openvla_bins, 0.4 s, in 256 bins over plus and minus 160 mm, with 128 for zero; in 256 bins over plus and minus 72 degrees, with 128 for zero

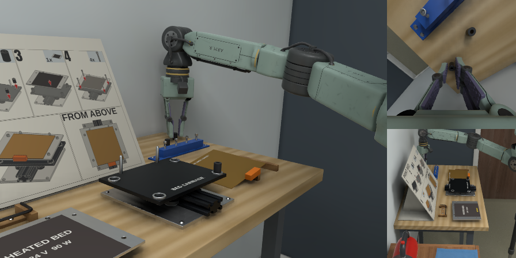R -50 3 1060, -4 98 22, -97 1 -24, 16. Base. Camera 259, 5 -98 -21

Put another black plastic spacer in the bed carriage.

128 128 128 128 128 128 20 128 128 128
